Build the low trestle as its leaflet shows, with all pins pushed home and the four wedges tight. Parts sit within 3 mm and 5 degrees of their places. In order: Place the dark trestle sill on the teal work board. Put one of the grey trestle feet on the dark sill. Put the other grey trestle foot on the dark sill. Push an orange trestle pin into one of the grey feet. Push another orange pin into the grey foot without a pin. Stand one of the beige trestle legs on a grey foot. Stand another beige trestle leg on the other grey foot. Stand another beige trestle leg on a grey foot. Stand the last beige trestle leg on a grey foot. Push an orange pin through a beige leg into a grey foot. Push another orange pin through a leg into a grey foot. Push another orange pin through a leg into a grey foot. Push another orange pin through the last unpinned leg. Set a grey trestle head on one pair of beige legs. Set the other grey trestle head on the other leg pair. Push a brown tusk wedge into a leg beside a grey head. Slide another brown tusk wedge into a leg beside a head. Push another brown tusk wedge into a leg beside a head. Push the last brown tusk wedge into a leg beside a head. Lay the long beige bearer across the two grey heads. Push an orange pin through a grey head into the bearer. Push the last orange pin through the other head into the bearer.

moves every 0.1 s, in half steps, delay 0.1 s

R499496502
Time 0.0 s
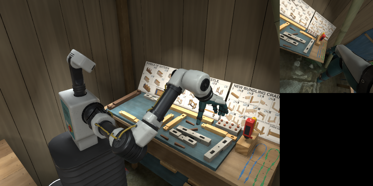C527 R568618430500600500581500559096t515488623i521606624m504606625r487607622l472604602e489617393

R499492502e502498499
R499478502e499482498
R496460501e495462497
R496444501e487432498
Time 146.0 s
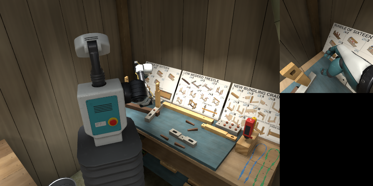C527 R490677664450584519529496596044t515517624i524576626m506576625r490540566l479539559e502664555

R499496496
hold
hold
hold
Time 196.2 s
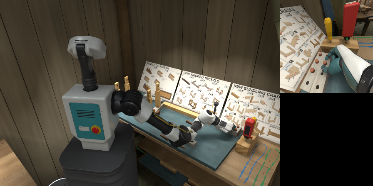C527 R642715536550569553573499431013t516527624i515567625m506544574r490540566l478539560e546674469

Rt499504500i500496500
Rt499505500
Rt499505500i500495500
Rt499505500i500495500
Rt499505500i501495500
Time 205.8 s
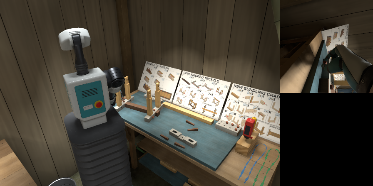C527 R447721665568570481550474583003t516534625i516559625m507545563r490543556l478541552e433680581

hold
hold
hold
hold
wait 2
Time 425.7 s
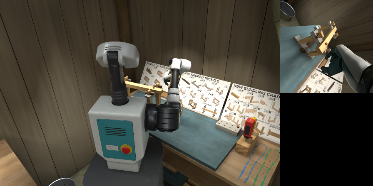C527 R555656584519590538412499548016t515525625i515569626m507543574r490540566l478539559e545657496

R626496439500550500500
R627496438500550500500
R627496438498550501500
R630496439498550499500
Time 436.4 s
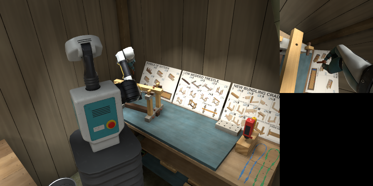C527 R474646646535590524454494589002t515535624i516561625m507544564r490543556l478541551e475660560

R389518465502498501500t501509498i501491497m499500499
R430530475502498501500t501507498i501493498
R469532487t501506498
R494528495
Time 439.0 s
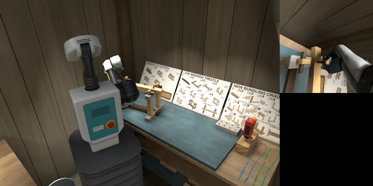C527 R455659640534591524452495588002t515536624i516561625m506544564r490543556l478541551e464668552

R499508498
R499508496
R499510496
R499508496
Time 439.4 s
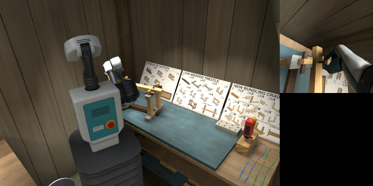C527 R455661640534591524452495588002t515536624i516561625m506544564r490543556l478541551e465669551

R499508496
R499508496
R499510496
R499510498
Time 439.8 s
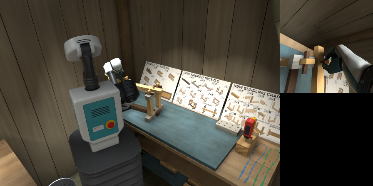C527 R455663640534591524452494588002t515536624i516561625m506544564r490543556l478541551e465670550

R499508498
hold
R499496496
Rt501506499
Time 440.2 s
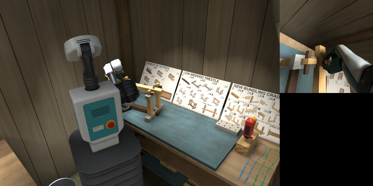C527 R455665640534591524452495588002t514536624i516561625m506544564r490543556l478541551e465671549

hold
hold
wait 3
Rt500503499i500497499
Rt500499500i500501500
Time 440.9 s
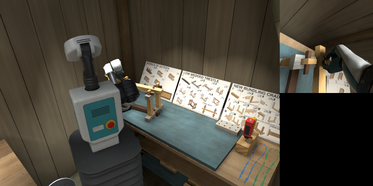C527 R455665640534591524452495588002t514536624i515561625m506544564r490543556l478541551e465671549

Rt500497500i500502500
Rt500495500i500504500
Rt501490500i500507500m500500502r500499502l500499502
Rt501489500i500505500m500500504r500497503l501497503
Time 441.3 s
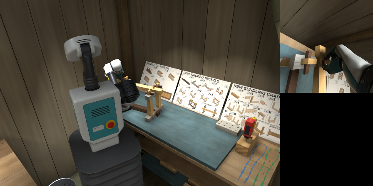C527 R455665640534591524452495588009t514531624i515566625m506544564r490542557l478541552e465671549

Rt501490500m500499504r500498506l500499505
Rt501492500m500500506r500499504l500499503
Rm500500503l500499503
Rt502497501m500500502r500500502l500500502
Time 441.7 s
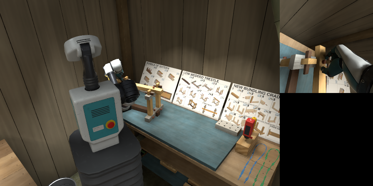C527 R455665640534591524452495588020t514521624i516569625m506544570r490540562l478538557e465671549

Rm500500502l501500502
Rt502499501r500500502
Rt502500501m500500502r500500502l500500502
R499496498t502490500i499510500m500500502
R499492498t502476499i499520500m500500502
R499482496t502474498
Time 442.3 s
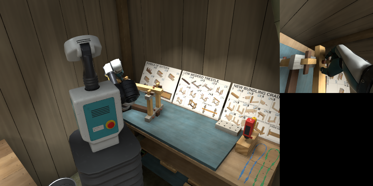C527 R455664640534591524452495588035t516512625i515580625m506544574r490540566l478539560e465670550

R499460496t501482498
R490440488t499500500
R466426462t498507501
R441424437
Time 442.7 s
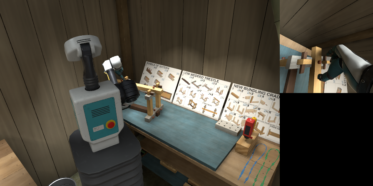C527 R453655638534591524452495588051t515500624i515589625m506544574r490540566l478539560e461666552

R429428424t500504500
R432438427t500502500
R446450441
R462464459
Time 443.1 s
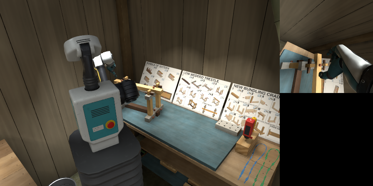C527 R440643625534591525452494588047t515504624i515589625m506544574r490540566l478539560e445662547

R480480477
hold
hold
hold
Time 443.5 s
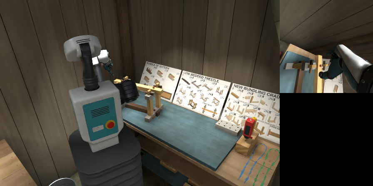C527 R438641622534591524452494588047t515504624i515589625m506544574r490540566l478539560e441660546

hold
R499496496
hold
hold
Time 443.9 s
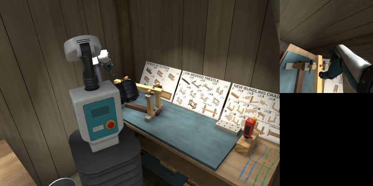C527 R438641622534591524452495588047t515504624i515589625m506544574r490540566l478539560e441660546

hold
hold
hold
hold
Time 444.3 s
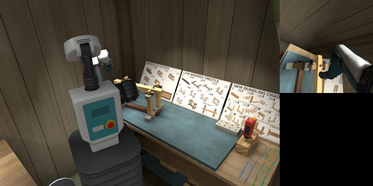C527 R438641622534591524452495588047t515504624i515589625m506544574r490540566l478539560e441660546

done
